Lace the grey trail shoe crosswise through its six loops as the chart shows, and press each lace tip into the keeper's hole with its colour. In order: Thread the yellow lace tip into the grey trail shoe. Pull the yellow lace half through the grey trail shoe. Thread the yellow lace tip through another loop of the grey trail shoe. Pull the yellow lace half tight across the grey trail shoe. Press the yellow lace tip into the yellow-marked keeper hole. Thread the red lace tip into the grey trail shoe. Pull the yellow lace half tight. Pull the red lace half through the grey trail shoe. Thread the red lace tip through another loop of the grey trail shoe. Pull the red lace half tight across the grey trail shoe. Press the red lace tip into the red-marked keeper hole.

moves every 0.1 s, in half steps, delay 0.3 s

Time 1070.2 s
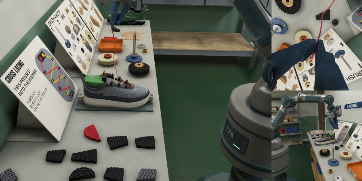C533 R479605543475597502415480451003e581538502

R497530464501452489500
R493540455501440487500
R493540454503438487500
R497538458501438487500
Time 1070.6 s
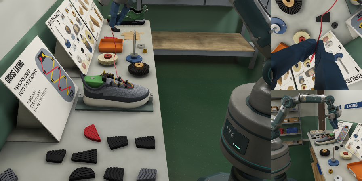C533 R478607541478598499421482441003e580538502

R498534458500440487500
R499530461502440487500
R501526460503438488500
R503522459503438491500
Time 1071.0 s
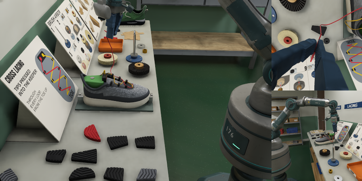C533 R476616531489599493455489412003e573544501

R506520460505438495500
R509514459506438498500
R510510456506438496500
R511508459507438497500
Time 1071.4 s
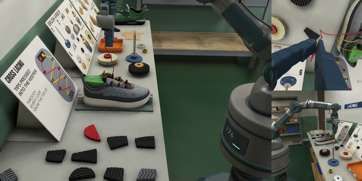C533 R476622523501600493498493400003e567550499

R511508461507438498500
R512506462508440497500
R513506457506440497500
R513506455507446497500
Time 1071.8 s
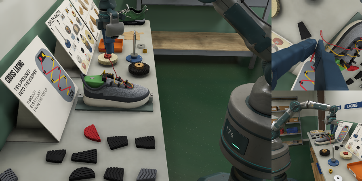C533 R478626515505600499544497410003e566548493

R515504454508454497500
R517504450507472496500
R520502447506490495500
R521502443507500495500
